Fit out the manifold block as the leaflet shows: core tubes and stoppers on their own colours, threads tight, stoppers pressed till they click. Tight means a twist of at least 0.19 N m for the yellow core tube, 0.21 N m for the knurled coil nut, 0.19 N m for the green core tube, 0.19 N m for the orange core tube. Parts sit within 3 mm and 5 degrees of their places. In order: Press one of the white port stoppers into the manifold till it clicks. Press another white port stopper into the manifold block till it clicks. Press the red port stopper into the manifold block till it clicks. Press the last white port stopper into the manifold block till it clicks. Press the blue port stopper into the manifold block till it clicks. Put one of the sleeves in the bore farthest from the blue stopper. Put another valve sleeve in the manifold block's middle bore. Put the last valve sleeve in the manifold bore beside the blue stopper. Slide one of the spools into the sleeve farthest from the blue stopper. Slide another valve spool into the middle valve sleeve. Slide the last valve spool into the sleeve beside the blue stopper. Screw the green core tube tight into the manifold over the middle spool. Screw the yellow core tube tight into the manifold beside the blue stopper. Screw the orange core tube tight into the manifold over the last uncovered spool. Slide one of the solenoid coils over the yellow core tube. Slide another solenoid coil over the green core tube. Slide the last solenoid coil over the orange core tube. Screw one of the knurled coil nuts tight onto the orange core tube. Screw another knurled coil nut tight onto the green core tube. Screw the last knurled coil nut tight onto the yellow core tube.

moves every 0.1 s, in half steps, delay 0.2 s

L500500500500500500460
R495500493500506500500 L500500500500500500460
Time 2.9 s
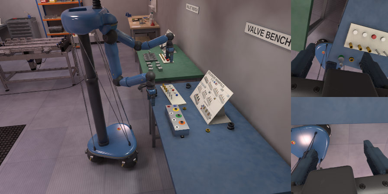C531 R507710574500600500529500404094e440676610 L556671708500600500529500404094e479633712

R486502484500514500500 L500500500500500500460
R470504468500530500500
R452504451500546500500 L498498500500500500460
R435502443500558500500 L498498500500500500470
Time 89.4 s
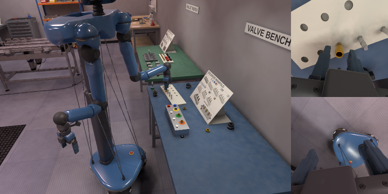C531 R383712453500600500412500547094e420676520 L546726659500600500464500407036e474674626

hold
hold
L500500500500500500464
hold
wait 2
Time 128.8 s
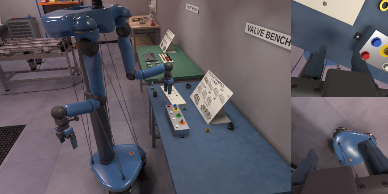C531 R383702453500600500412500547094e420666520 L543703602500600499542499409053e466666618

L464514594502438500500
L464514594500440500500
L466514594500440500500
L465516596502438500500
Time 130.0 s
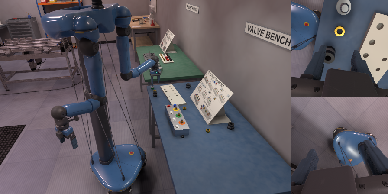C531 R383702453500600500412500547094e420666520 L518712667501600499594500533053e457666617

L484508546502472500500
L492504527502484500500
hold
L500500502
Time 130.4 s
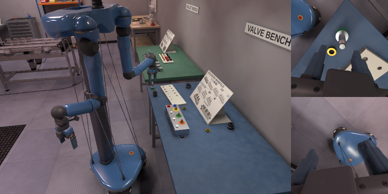C531 R383702453500600500412500547094e420666520 L512714681500600499579500562053e461666622

hold
hold
L500508500
L502520500
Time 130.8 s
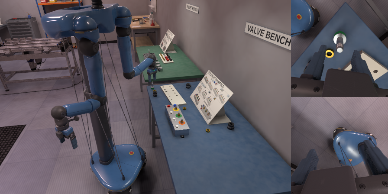C531 R383702452500600500412500547094e420666520 L512714683500600500577500564053e461666622

L502534500
L500546500
L500554500
L500558500
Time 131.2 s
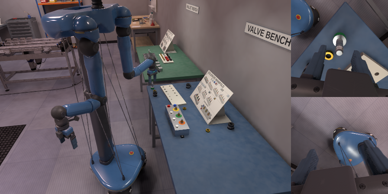C531 R383702453500600500412500547094e420666520 L512719683500600500577500564053e461666622

L500554500
L500546500
L500532500
L500518500
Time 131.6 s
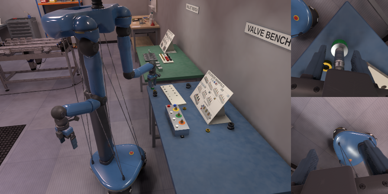C531 R383702453500600500412500547094e420666520 L512731683500600500577500564053e461666622

L500508500
hold
hold
hold
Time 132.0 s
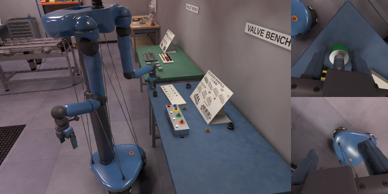C531 R383702453500600500412500547094e420666520 L512736683500600500577500564053e462666622

L500500500500500500460
L500500500500500500460
L500498500500500500460
hold
L500500500500500500460
L500500500500500500490
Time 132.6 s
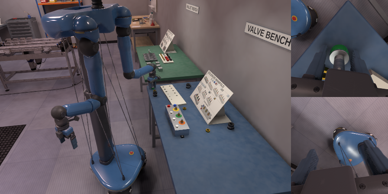C531 R383702453500600500412500547094e420666520 L512736683500600500577500564042e461666622

L500490500500500500490
L500474500500500500490
L500460500
L500452500
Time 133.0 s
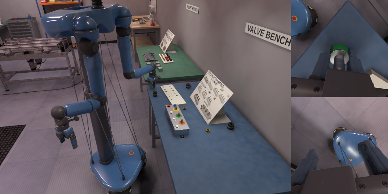C531 R383702453500600500412500547094e420666520 L512735683500600500577500564035e461666622

L498460500
hold
hold
hold
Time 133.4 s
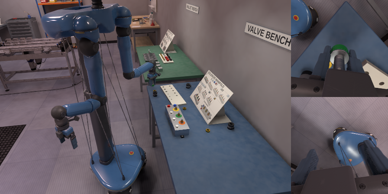C531 R383702453500600500412500547094e420666520 L512727683500600500577500564035e461666622

hold
hold
L500498500
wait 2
L506494489
L510488473
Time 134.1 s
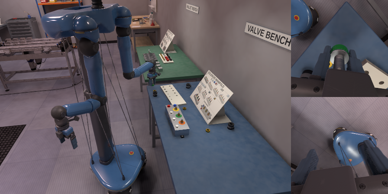C531 R383702453500600500412500547094e420666520 L512726683500600500577500564035e461666622

L517484450500498500500
L523482430
L529482417
L532480409
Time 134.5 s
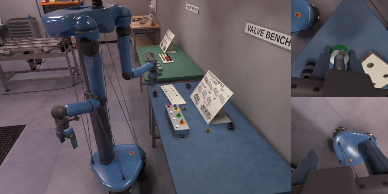C531 R383702453500600500412500547094e420666520 L515724675500600500577500564035e459666619

L530480405
L532480405
L532482405
L532482405
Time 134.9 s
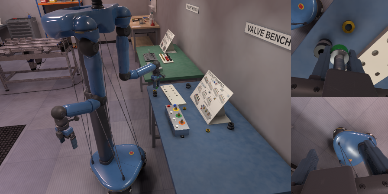C531 R383702452500600500412500547094e420666520 L522720655500600501577500564035e453666615

L532482405498498500500
L532482405
L535482404
L535482404
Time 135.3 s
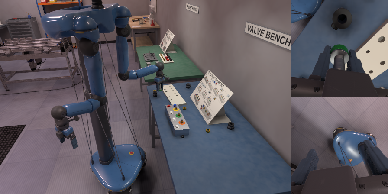C531 R383702453500600500412500547094e420666520 L529716634500600501576500565035e451666617

L534484406
L532484405
L532484405
L534486406498498500500
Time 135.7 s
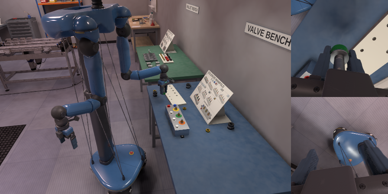C531 R383702453500600500412500547094e420666520 L536712613500600501576500565035e457666619

L534488406
L535488404
L535488404
L535490404
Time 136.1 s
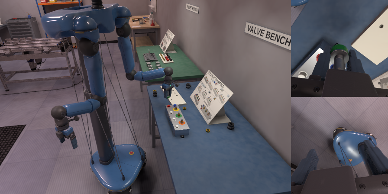C531 R383702453500600500412500547094e420666520 L543710592500600500575500566035e467666616

L534494406
L532498405
L532502405
L534504408500498498500
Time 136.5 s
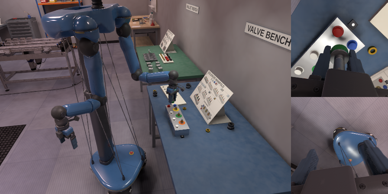C531 R383702453500600500412500547094e420666520 L551708571500600500575500566035e479663608

L531508413
L526510423
L519510444498500500500
L515508466
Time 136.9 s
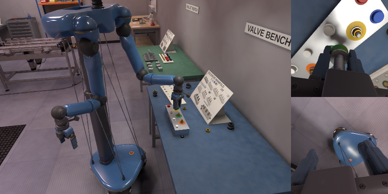C531 R384702452500600500412500547094e420666520 L557710551500600501575499566035e491658597

L508504485
hold
hold
hold
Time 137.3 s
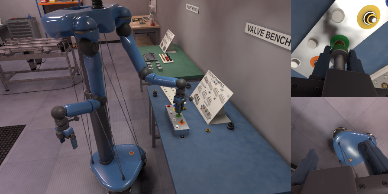C531 R384702452500600500412500547094e420666520 L560712544500600500575500566035e495654592

L500504500
L500510502
L498516502
L498520502
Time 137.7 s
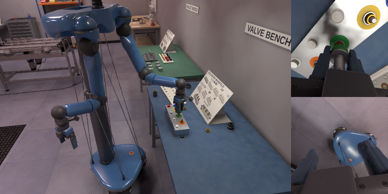C531 R383702453500600500412500547094e420666520 L560713544500600500575500566035e495654592

L500522500
L500522500
L500518500
L500512500
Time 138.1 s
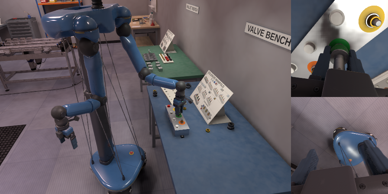C531 R383702453500600500412500547094e420666520 L560718545500600500575500566035e495654592

L500508500
L500504500500506500500
L500504500500542500500
L500506502500582500500
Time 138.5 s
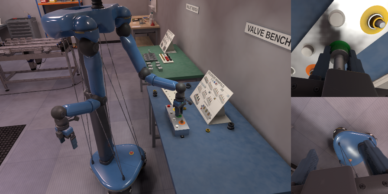C531 R383702452500600500412500547094e420666520 L560720544500600500575500566036e496654592

L500504502500600500500
L500504502500604500500
L500504502500604500500
L500504502500604500500
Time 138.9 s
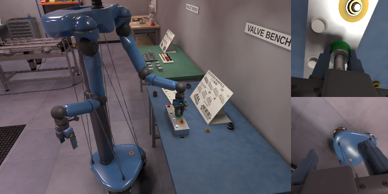C531 R383702453500600500412500547094e420666520 L560720544500600500599500511035e495654592

L500504502500602500500
L500504500500604500500
L500504500500604500500
L500504500500604500500
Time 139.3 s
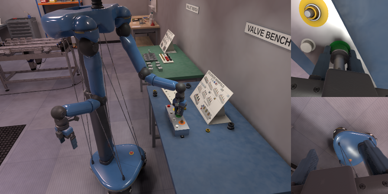C531 R383702453500600500412500547094e420666520 L559720544500600500579500438035e495654592

L502504502500604500500
L502504500500604500500
L502504500500602500500
L502504500500604500500
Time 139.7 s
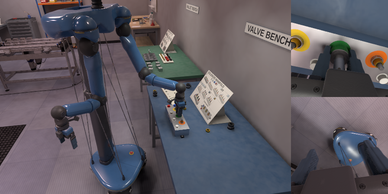C531 R383702453500600500412500547094e420666520 L559720544500600500512500401035e496654592

L502504500500604500500
L502504500500604500500
L500504500500604500500
L500504500500602500500
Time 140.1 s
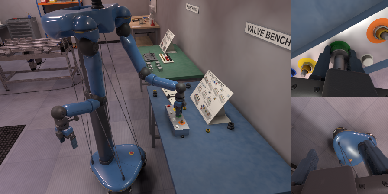C531 R383702453500600500412500547094e420666520 L559720545500600500438500422035e496654592

L500504500500604500500
L500504500500604500500
L500504500500604500500
L500504500500604500500
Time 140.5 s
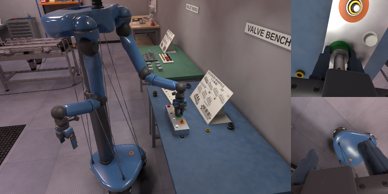C531 R383702453500600500412500547094e420666520 L560720545500600500401500488035e496654592

L500504500500604500500
L500502500500604500500
L500502500500604500500
L500502500500604500500
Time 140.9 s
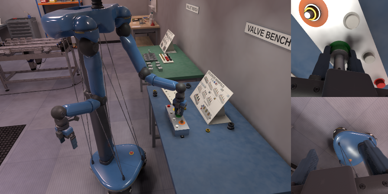C531 R383702453500600500412500547094e420666520 L560720545500600500416500554035e496654592

L500502500500602500500
L500502500500602500500
L500502500500604500500
L500502500500596500500
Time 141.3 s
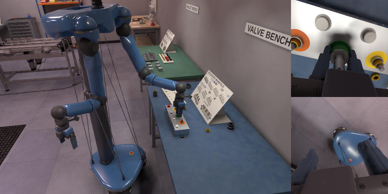C531 R383702453500600500412500547094e420666520 L560720545500600500488500599035e496654592

L500502500500558500500
L500502500500520500500
hold
hold
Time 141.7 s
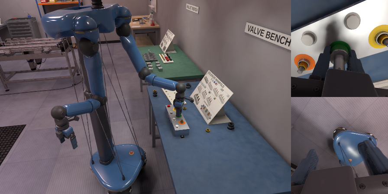C531 R383702453500600500412500547094e420666520 L560720544500600500542500591035e496654592

L500502500500500500514
L500502500500500500509
hold
hold
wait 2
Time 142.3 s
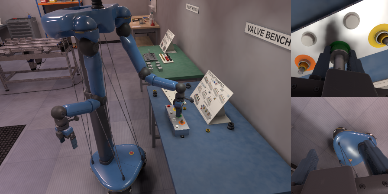C531 R383702453500600500412500547094e420666520 L560720544500600500544500590038e496654592

L498500502500492500500
L498500502500452500500
L500500500500412500500
L500500500500396500500
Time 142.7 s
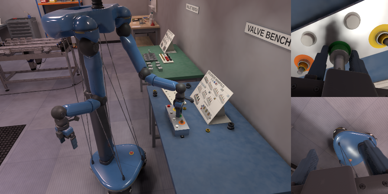C531 R384702452500600500412500547094e420666520 L560721544500600500541500591044e495654592

L500500500500392500500
L500500500500392500500
L500498500500392500500
L500498500500392500500
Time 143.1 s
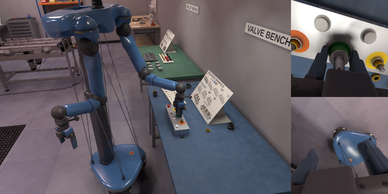C531 R383702453500600500412500547094e420666520 L559721545500600500469500595044e495654592

L500500500500392500500
L500500500500390500500
L500500500500392500500
L500500500500392500500
